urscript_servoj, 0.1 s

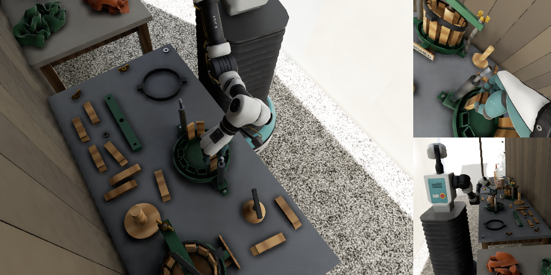R joints 41 3 77 -37 -102 67, 560 -364 139, 2 -5 -100, 16 -99 5, 12, tips 16 28 124, 15 65 126, 6 45 63, -11 43 56, -22 42 51. Torso joints 309. Base. Camera 974 -546 1104, -45 17 -87, 37 93 -1
servoj([0.7225, 0.0556, 1.3430, -0.6522, -1.7839, 1.1678])
rq_move(222)
set_thumb([0.016, 0.028, 0.124])
set_index([0.015, 0.065, 0.126])
set_middle([0.006, 0.045, 0.063])
set_ring([-0.011, 0.043, 0.056])
set_little([-0.022, 0.042, 0.051])
set_torso([0.309])
set_base([0.000, 0.000, 0.0000])

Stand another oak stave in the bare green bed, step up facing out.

servoj([0.7096, 0.0561, 1.3306, -0.6484, -1.7645, 1.1834])
rq_move(255)
set_thumb([0.016, 0.040, 0.120])
set_index([0.017, 0.051, 0.122])
set_little([-0.021, 0.041, 0.052])
set_base([0.000, 0.000, -0.0001])
